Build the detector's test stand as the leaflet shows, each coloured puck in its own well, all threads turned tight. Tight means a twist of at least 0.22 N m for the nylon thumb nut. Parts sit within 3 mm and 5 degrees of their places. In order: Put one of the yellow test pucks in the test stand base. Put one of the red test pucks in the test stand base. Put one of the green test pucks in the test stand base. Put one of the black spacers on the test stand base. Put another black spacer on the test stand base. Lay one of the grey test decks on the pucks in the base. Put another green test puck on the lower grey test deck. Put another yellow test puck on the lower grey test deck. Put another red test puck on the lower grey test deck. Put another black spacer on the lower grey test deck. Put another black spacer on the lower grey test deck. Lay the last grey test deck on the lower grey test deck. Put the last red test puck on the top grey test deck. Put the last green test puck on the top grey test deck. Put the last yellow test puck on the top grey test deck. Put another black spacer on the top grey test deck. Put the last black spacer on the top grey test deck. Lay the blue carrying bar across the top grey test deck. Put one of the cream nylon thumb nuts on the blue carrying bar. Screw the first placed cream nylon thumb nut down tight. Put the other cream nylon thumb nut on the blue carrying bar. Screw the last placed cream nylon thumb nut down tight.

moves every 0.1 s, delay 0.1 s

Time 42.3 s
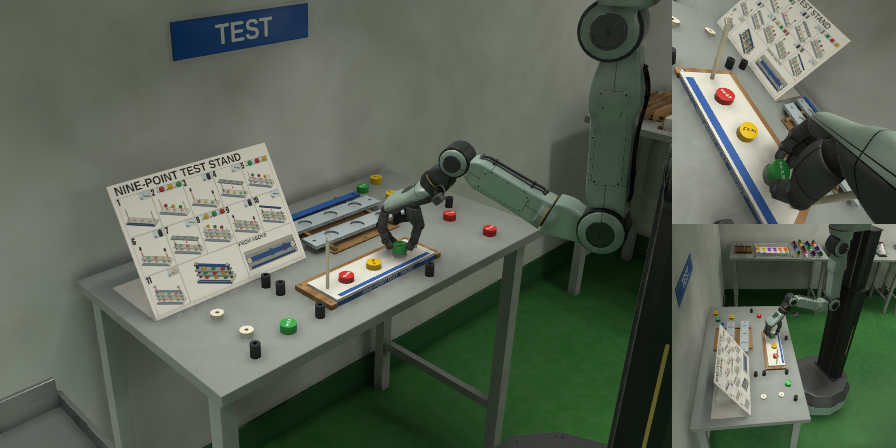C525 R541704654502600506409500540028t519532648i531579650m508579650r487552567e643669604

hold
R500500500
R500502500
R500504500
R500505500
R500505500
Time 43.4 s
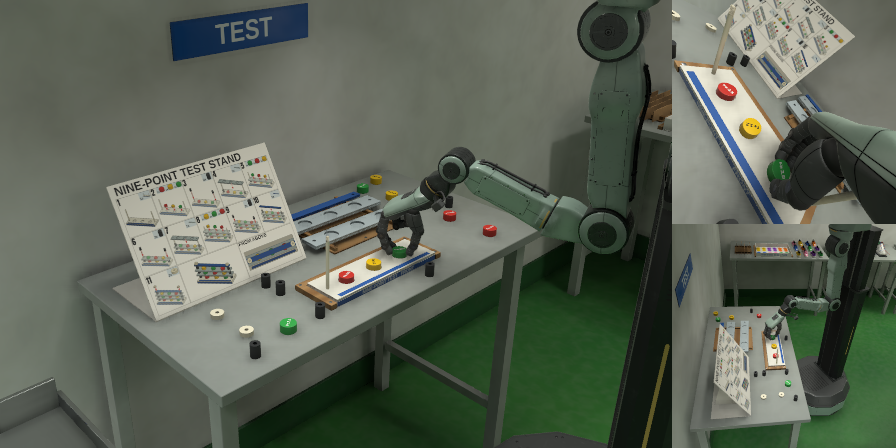C525 R541708654502600506409500540028t519532648i531579650m508579650r487552567e644669604

Rt500507499i499496499m500497499
Rt500501500i500500501m500499500
Rt500499500i500501500m500501500
hold
R500501500t500500499i500501500m500501500
Rt500499500i500502500m500502500
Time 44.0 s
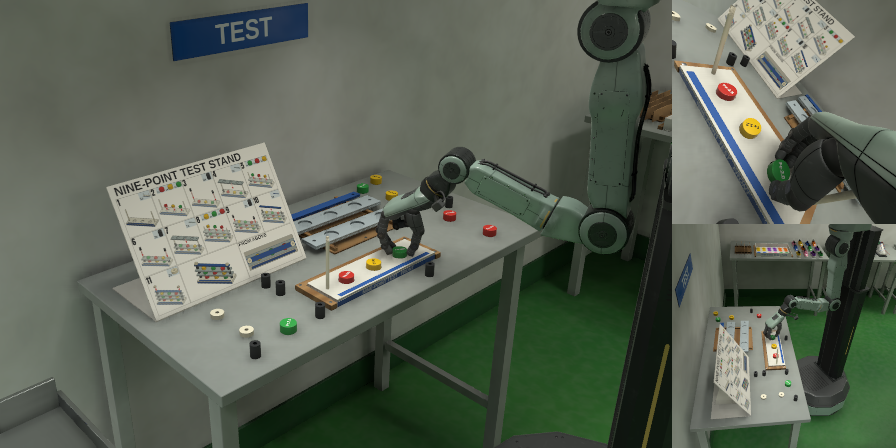C525 R541708654502600506409500540031t519530648i531580650m508580650r487552567e644669604

Rt500496500i500505500m500505500
Ri500506500m500504500
Rt500498500i500506500
Rt500501500
R500494500
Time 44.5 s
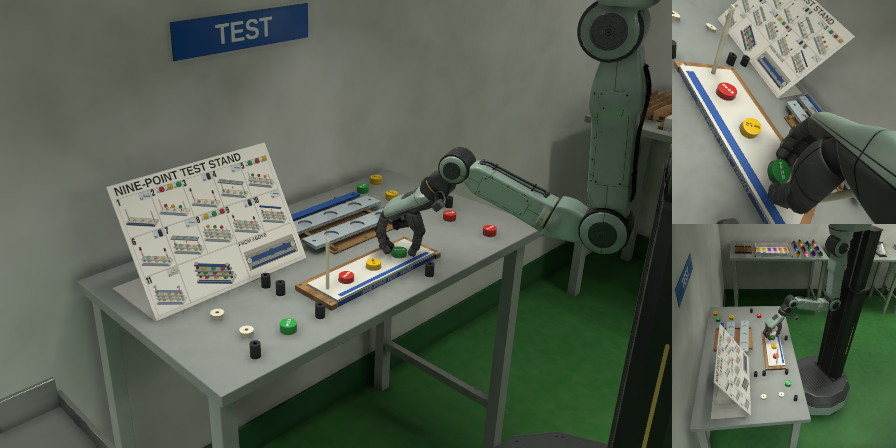C525 R541708654502600506409500540040t519527648i531586650m508585650r487552567e644669604

R500484500
R500471500t501500500i500499500m500501500r500498504
R500459500t500499500r500497507
R500452500i500498500r500497508
R500449501r500499507
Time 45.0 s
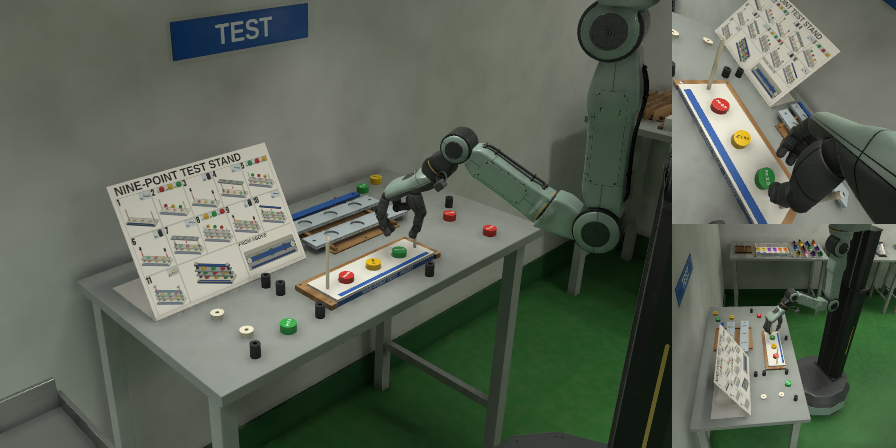C525 R541693653502600506409499540039t519528648i531587650m508585650r487549573e641670605

R502452506t500503501i500496500m500497500r500499506
R505459512499500500500t500502500i499498500m500498499r500500503
R510471521t501507499i499496499m500495499r500500499
R515484531499499500500t500501500i500499500m500499500r500500501
R519496539r500500501
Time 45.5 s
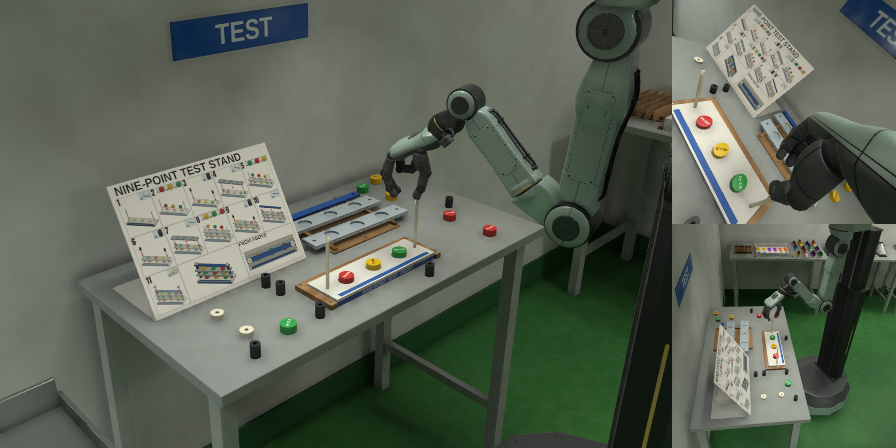C525 R546671662501600505408499540031t520532648i530582650m508581649r487548578e628670613

R522506543499500500500
R523512546
R523513546
R523513546500500500500
R523514546499500500500
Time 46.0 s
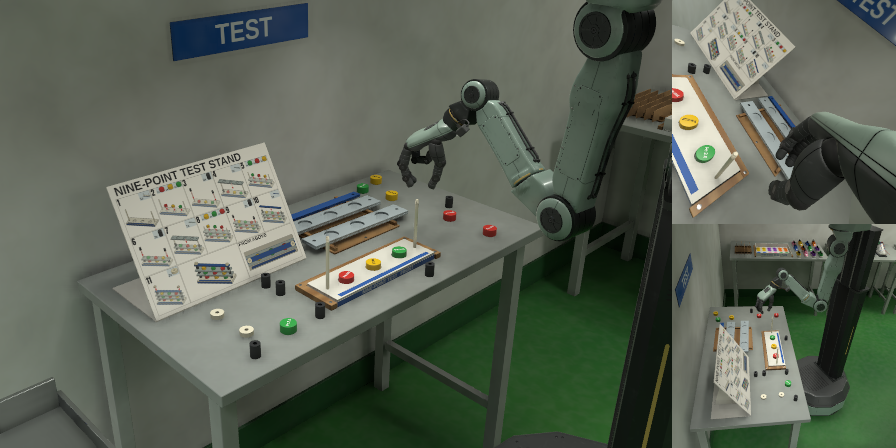C525 R557676685501600503408499539033t519530649i531583650m508582650r487548580e627669618

R523514546
R523513546
R523513546500500500500
R523513545
R523514545500500500500
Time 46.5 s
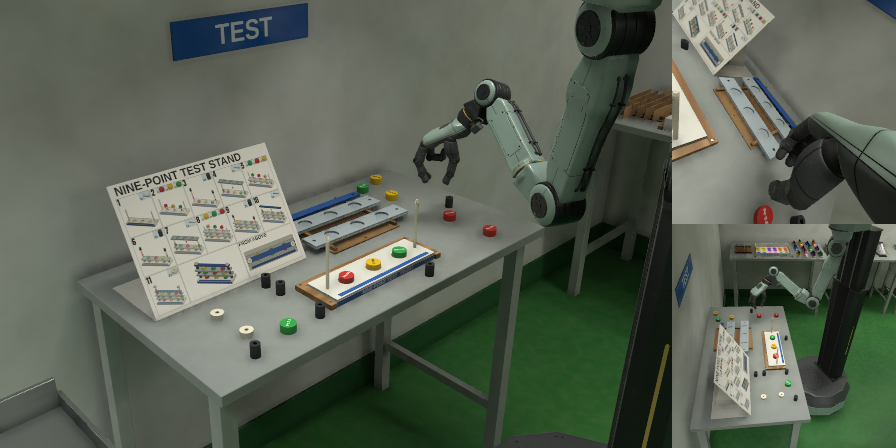C525 R570684711500600501408500539033t519530649i531583650m508582650r487548580e625667630

R522514545
R520514541500500500500
R517516535
R514517527
R510518519
